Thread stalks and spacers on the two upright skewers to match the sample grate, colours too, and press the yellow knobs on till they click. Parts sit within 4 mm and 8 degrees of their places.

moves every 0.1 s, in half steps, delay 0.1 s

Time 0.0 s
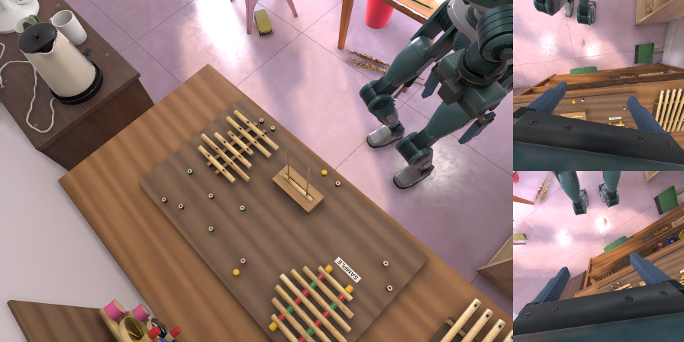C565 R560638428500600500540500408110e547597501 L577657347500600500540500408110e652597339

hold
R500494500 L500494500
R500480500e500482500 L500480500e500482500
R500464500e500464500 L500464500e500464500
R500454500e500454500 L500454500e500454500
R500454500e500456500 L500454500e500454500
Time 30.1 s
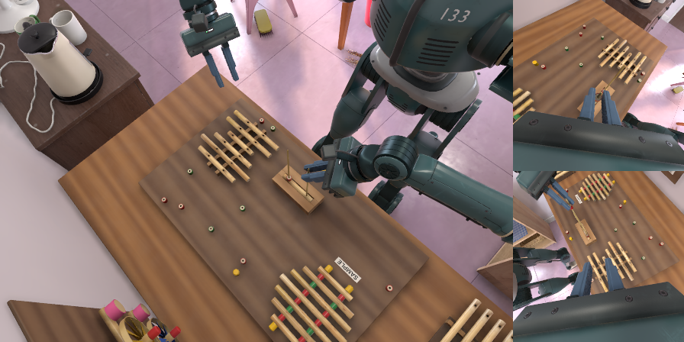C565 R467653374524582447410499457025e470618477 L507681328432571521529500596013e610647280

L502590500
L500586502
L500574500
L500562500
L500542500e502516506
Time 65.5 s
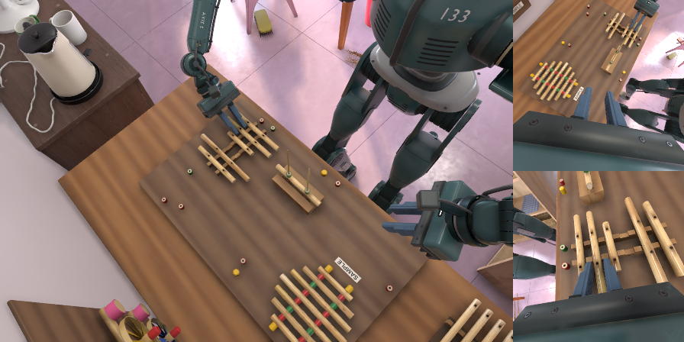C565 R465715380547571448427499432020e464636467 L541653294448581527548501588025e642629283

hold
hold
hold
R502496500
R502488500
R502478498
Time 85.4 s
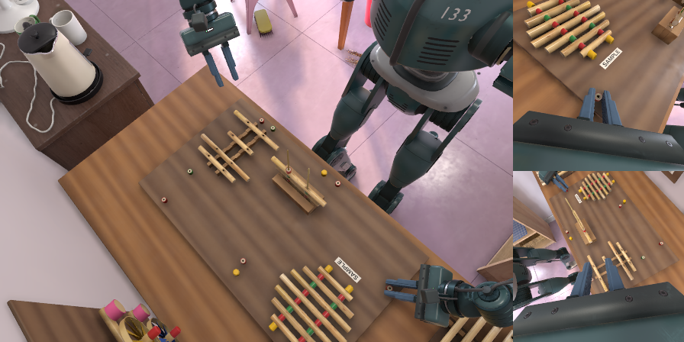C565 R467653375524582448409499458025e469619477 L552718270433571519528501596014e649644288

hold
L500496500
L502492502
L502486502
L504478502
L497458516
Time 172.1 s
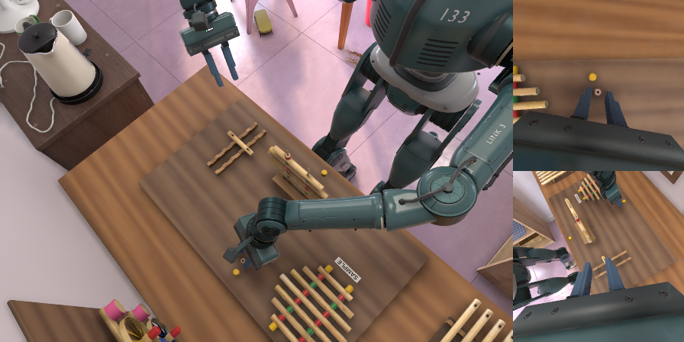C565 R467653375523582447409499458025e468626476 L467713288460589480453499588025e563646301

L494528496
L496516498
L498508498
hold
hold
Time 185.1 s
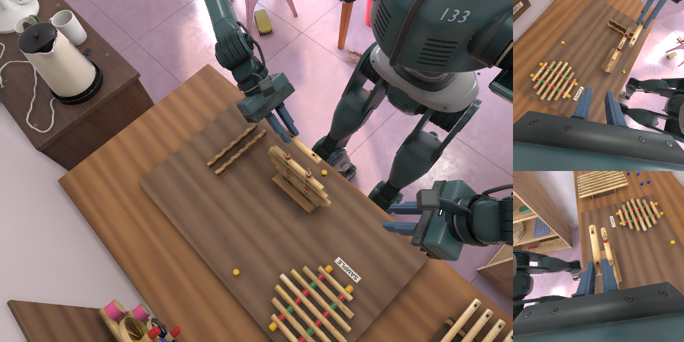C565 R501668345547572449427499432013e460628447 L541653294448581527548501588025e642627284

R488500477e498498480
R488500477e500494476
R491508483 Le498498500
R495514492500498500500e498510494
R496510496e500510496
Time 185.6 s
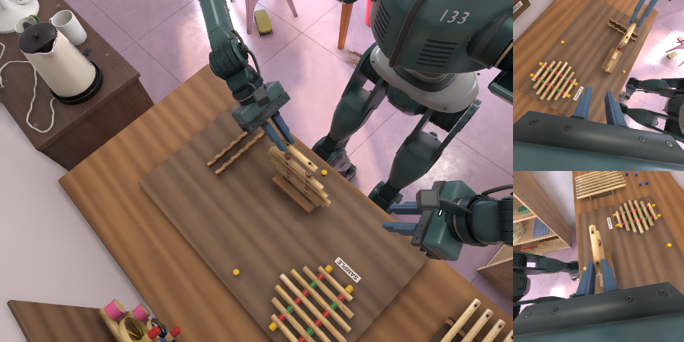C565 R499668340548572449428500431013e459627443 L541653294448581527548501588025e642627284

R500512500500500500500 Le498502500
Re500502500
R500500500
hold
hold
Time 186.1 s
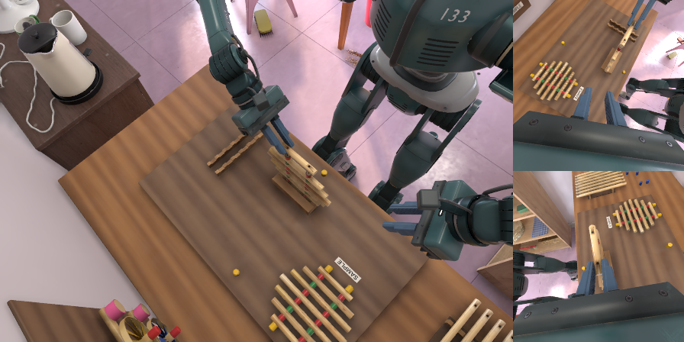C565 R498670340548572449428499430013e459629442 L541653294448581527548501588025e642627284

R500510500
R500522500
R500526500
R500522500
hold
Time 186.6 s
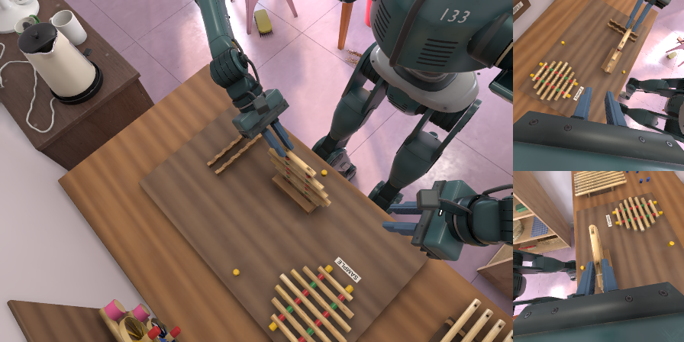C565 R498674339548571449428499430013e459631442 L541653294448581527548501588025e642627284

hold
R500500500
hold
R500500500500500500513
hold
hold
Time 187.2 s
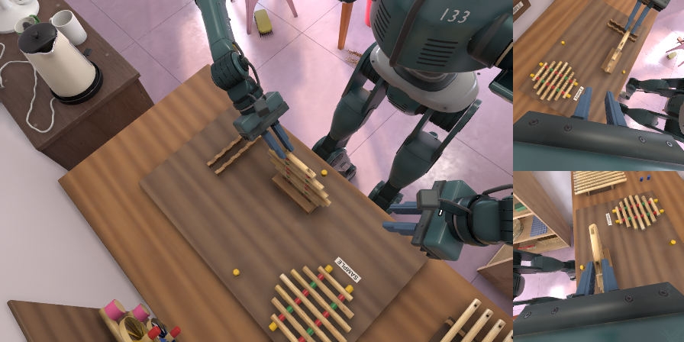C565 R498675339548571449428499430018e459631442 L541653294448581527548501588025e642627284

hold
R500498500
R498486506500498500500
R493472511502494502500
R494464522507484509500
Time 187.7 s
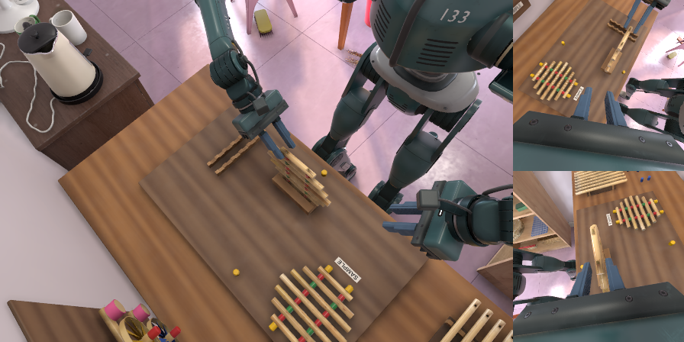C565 R498673340549572450429499430026e459631442 L541653294448581527548501588025e642627284

R498464528511476513500
R508472529513472517500 L500500500
R520484526515470519500
R540492521516470521500e503464462
R555498518516474523500e508456450
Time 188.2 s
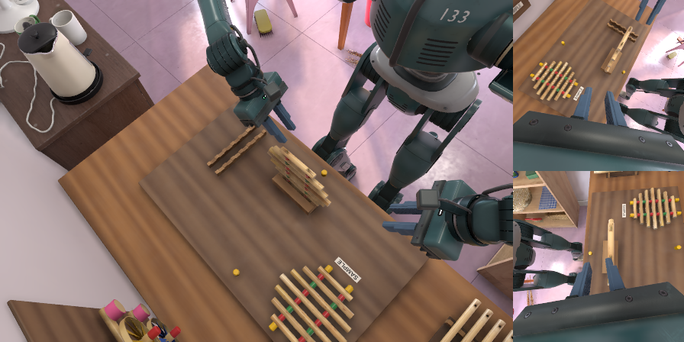C565 R500666347547583469447498415026e459625439 L541653294448581527548501588025e642627284

R565508513514476525500e510462445
R568522507512474527500
R560536501510472525500
R548550498508472525500
R536560497506470523500
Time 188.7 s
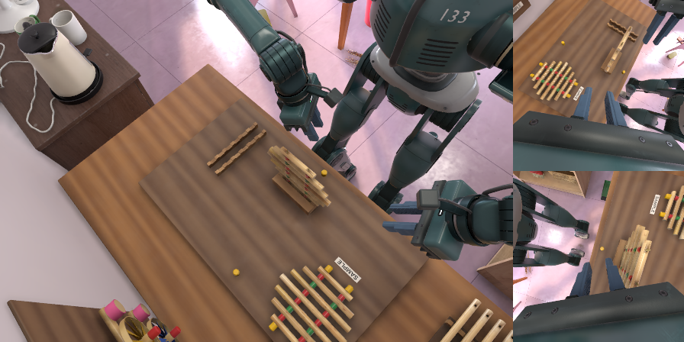C565 R516672349530595489470499405026e463616423 L541653294448581527548501588025e642627284

R525566494504468520500
R515570491504468520500
R511574491502468520500e523514442
R507578491501466518500
R503580490499466518500
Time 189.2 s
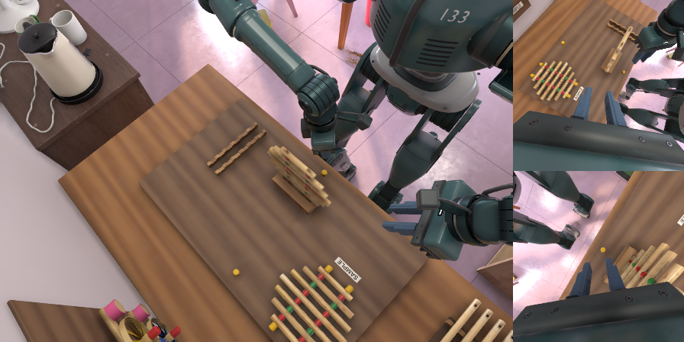C565 R522691347512599499499499400026e468619406 L541653294448581527548501588025e642627284

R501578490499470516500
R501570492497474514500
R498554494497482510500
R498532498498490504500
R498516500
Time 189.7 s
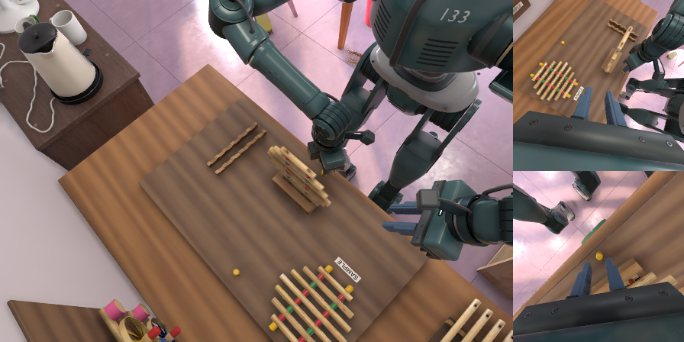C565 R522709345500600499522499402026e473626396 L541653294448581527548501588025e642627284

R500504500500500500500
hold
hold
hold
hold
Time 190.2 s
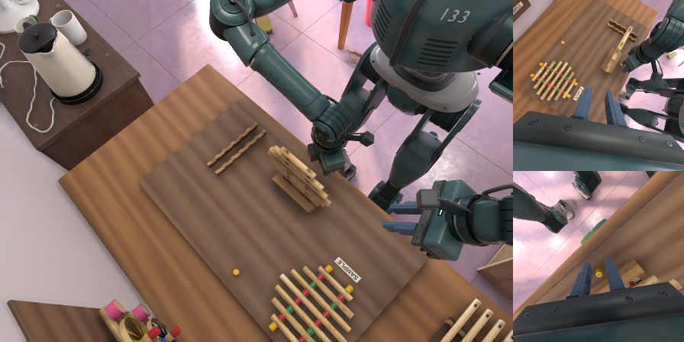C565 R522710345500600499523499403026e473627396 L541653294448581527548501588025e642627284

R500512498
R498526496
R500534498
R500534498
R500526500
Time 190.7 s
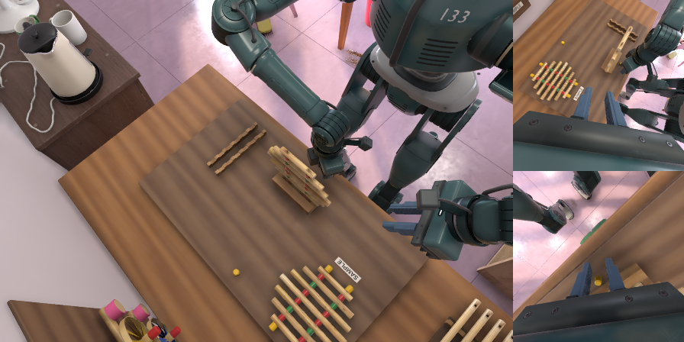C565 R522715345500600499523499403026e473630395 L541653294448581527548501588025e642627284

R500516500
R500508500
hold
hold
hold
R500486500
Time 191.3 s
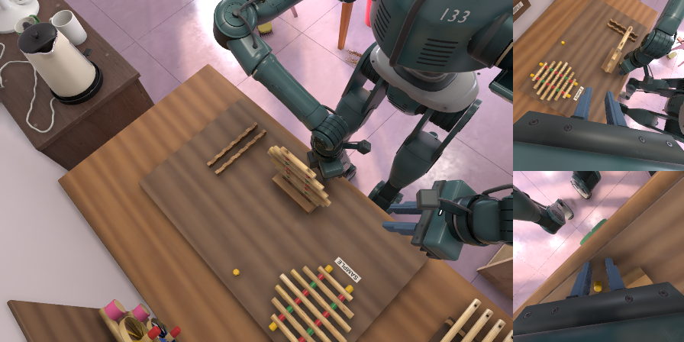C565 R522718344500600499523499403026e474633395 L541653294448581527548501588025e642627284

R498470500500496502500
R494462502498484506500e500466502
R490464503497474510500e498462504 Le502492502
R482472505497468512500e500468504
R472482504495466512500
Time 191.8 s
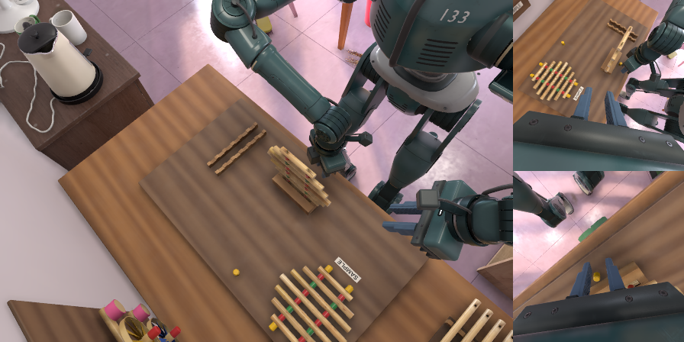C565 R521711345496600498533499406026e473627395 L541653294448581527548501588025e642626284

R463484505493466513500
R459482505493466515500
R468488501491468513500
R480496498491470511500
R488508497495478508500
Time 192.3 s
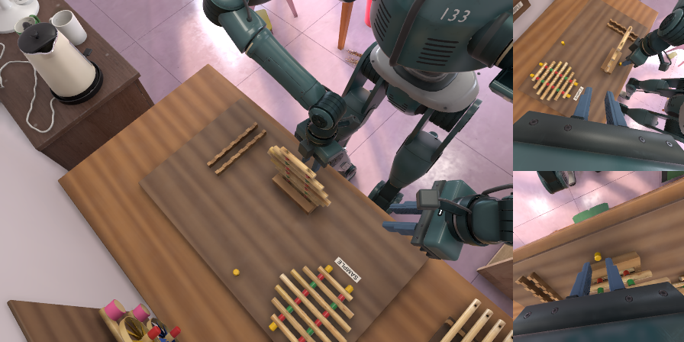C565 R512707346486598488560499420026e471620400 L541653294448581527548501588025e643625284

R494516498498488504500
R500514498
R500506500
hold
hold
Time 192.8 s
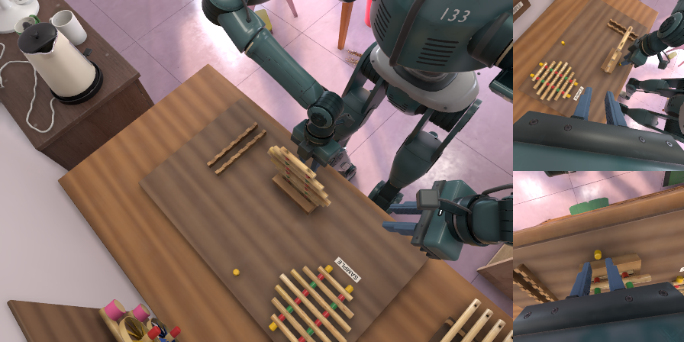C565 R511709345484597484569499427026e471621400 L541653294448581527548501588025e643625284

hold
R500514498
R498528498
R498536498
R498534496
R498526496500500502500
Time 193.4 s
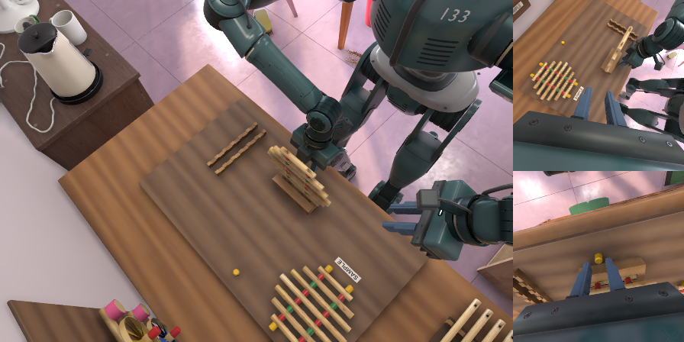C565 R510714345484597484568499427026e471624399 L541653294448581527548501588025e643625284

R498516498
R500508500
hold
hold
R500500500500500500474
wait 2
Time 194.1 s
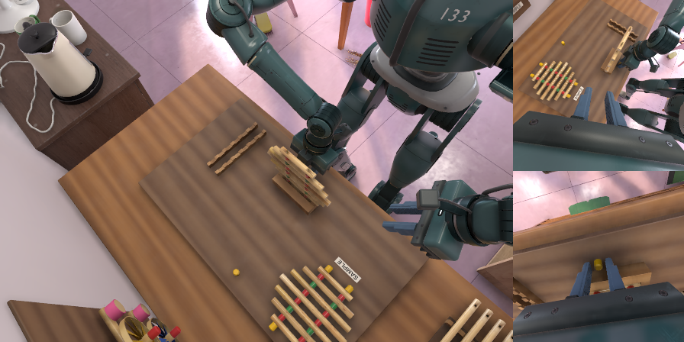C565 R510718344483597484568500427026e472627398 L541653294448581527548501588025e643625284

hold
hold
hold
R500498500
R500496500
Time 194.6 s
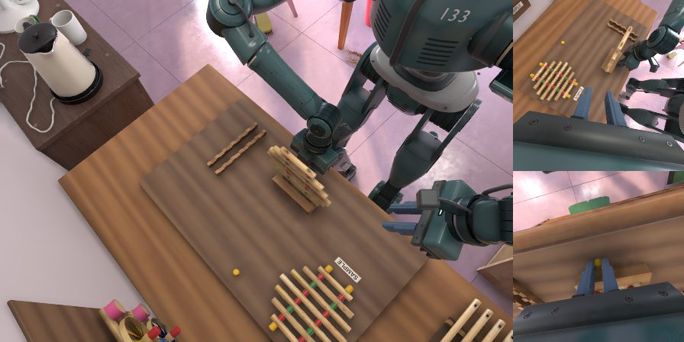C565 R510718344483597484568500427014e472627398 L541653294448581527548501588025e643625284

R500492502500502500500
R502484502
R506472504500506500500
R509452509498516500500
R513434513498528500500
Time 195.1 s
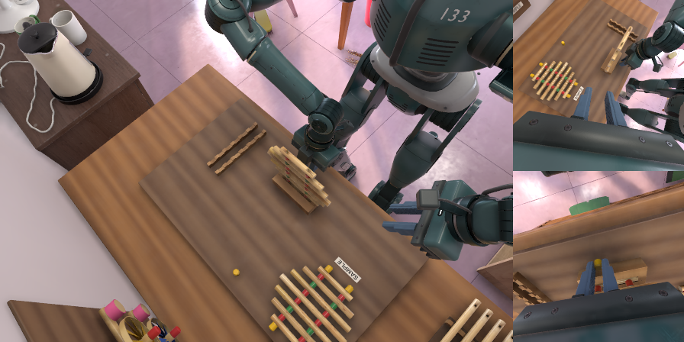C565 R511713345482597485565500424014e471625399 L541653294448581527548501588025e643625284

R515430517500534502500e506454502
R515434517500538502500e510456499
R511430513500538500500
R505424510500538500500
R494414504502538500500
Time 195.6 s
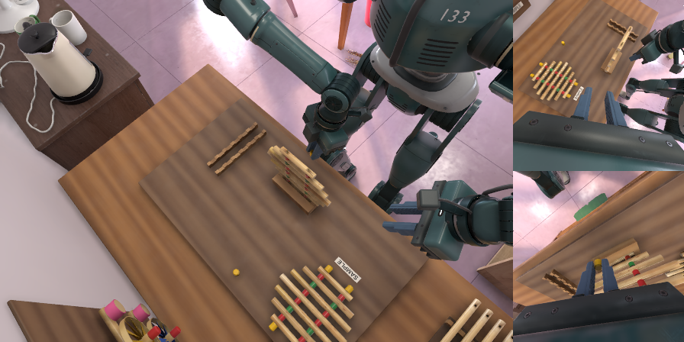C565 R514694349478597490538499407014e472614400 L541653294448581527548501588025e642626284

R484406497502538498500
R473410488500540498500
R463424481500540498500
R458442475500538500500
R454456472500538500500
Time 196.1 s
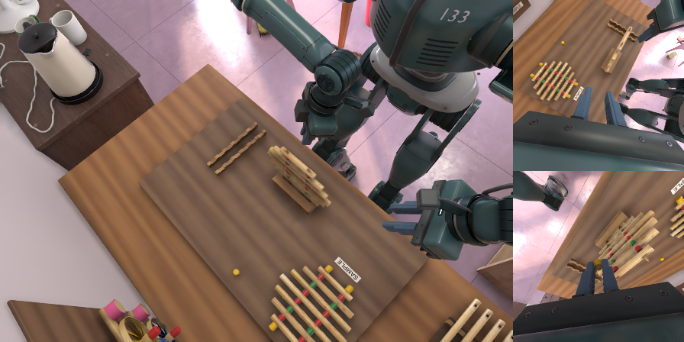C565 R508672347478597499502499400014e473604405 L541653294448581527548501588025e642626284

R454470472500538500500
R458482473500536500500e509492491
R468496479500526502500
R481504486500516502500
R490506495
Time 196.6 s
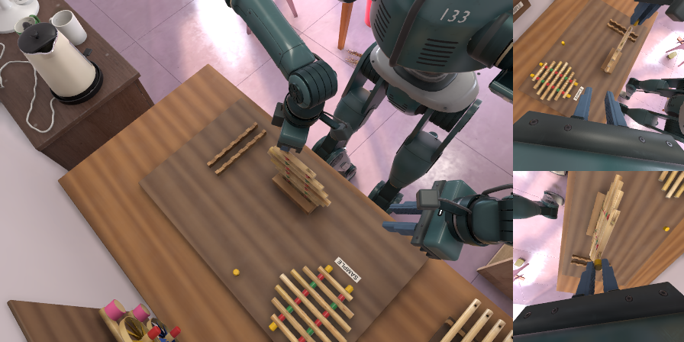C565 R498666341478597506473500404014e475601404 L541653294448581527548501588025e642626284

hold
hold
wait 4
R506504496
R510510495
R508516497
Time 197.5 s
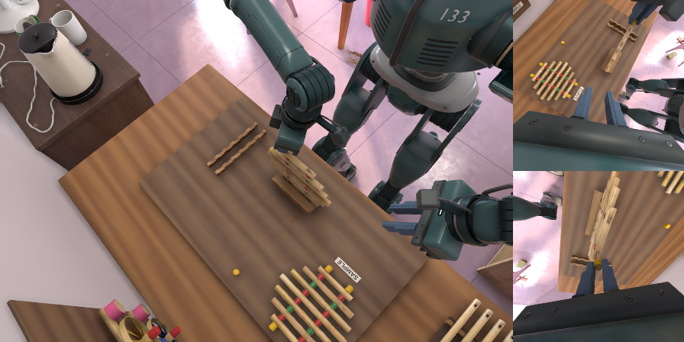C565 R497667340478597506471499404014e475602403 L541653294448581527548501588025e642626284

R502520500
R500518500
R500512500
hold
hold
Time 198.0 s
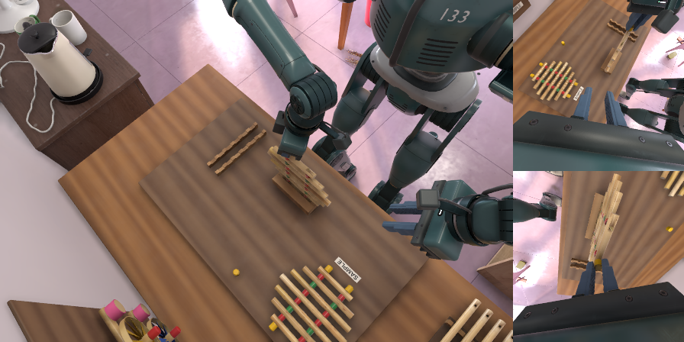C565 R498671340478597506471499404014e475604402 L541653294448581527548501588025e642626284

hold
R500502500500500500510
R500502500500500500507
hold
hold
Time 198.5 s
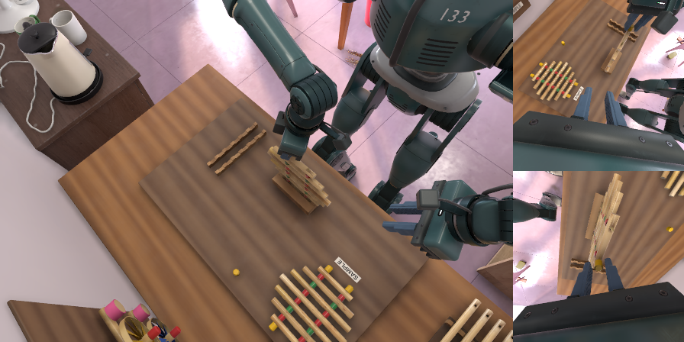C565 R498672340478597506471499404024e475604402 L541653294448581527548501588025e642626284

R500498500
R500490500496500494500
R500484500495500488500
R502484500494500477500
R502486498492500473500
R500490498492500477500
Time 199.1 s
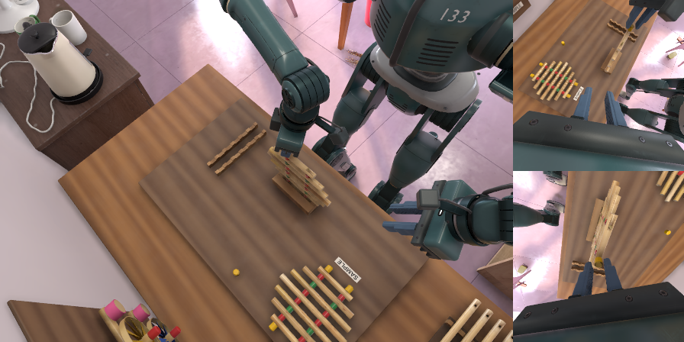C565 R499669340487599503471499404021e473605405 L541653294448581527548501588025e642626284

R500494500495500484500
R502498500
hold
R502502500500500500500
hold
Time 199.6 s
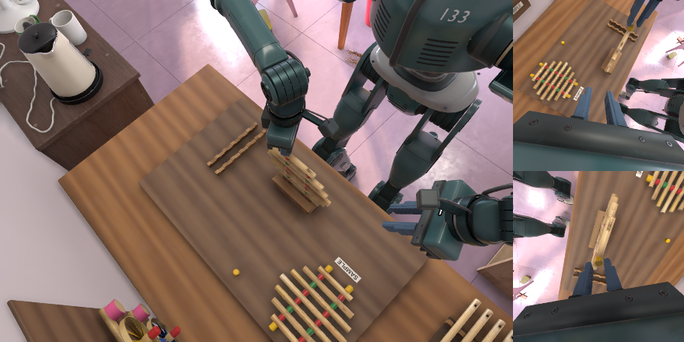C565 R499667339499600499471499404021e470607409 L541653294448581527548501588025e642626284

R500500500500500500479
hold
hold
hold
hold
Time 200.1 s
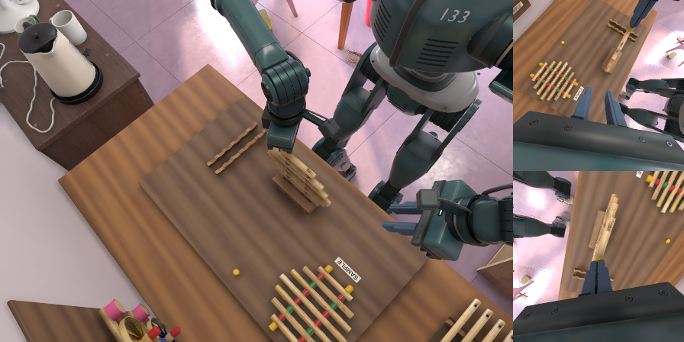C565 R499668339500600499471499404000e470608409 L541653294448581527548501588025e642626284

hold
R500502500
R500510500
R500520502
R500524500
R500532500
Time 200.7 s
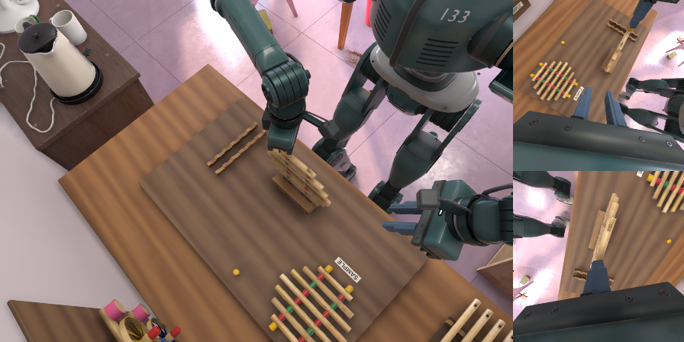C565 R499669339499600499471499404000e469608409 L541653294448581527548501588025e642625284

R500538500
R500542502
R500544502
R500540502
R502526502
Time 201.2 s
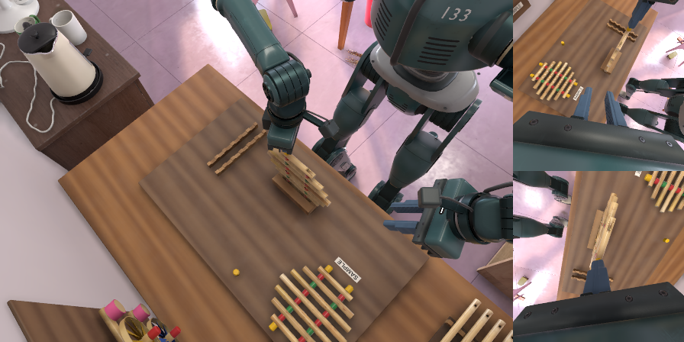C565 R499669339498600498471497404000e469609409 L542653295448581527548501588025e643625284

R502510502
R500498500
R500486500500500498500
R500486500
R500492500
